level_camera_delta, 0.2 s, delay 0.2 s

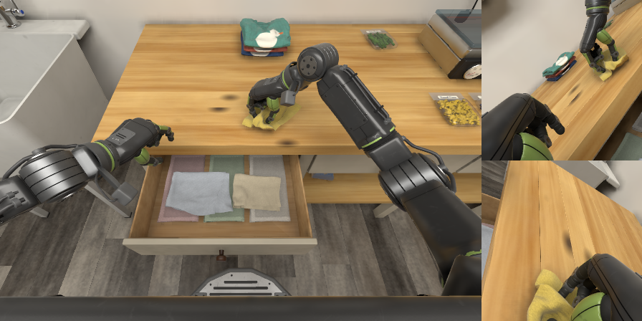R 60 469 460, 1 100 0, -87 1 48, 15, tips 15 26 124, 15 68 125, 7 44 72, -10 40 65, -21 39 58. L -180 427 316, 19 91 37, -42 42 -80, 26, tips 15 -18 124, 15 -75 125, 6 -43 74, -10 -40 66, -21 -39 60. Base. Head 0 56. Camera 1327, 0 83 55, 100 0 0

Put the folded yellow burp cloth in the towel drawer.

R490502494500480500501t500500500i500501500m499500500r500500499l500500500 L500500500t500499500i500500500m500500500r500500500l500500500 E500500
